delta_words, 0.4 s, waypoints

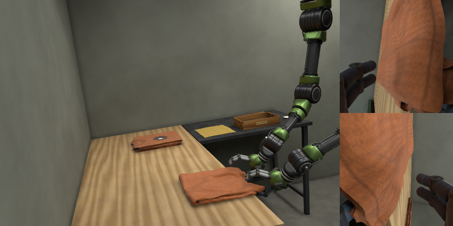R 253 619 1418, -96 24 10, -25 -97 -6, 62, tips 0 -40 145, 12 39 146, -12 39 146. L 291 620 1229, -93 23 30, 25 97 5, 63, tips 0 41 145, 12 -39 146, -12 -39 146. Base. Camera 646, -2 20 98, 99 12 0

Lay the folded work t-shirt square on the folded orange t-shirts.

R right 1 down 3 near 1 close 14t500508500i500492500m500492500 L right 1 down 2 near 1 close 14t500492500i500508500m500508500 B500500500
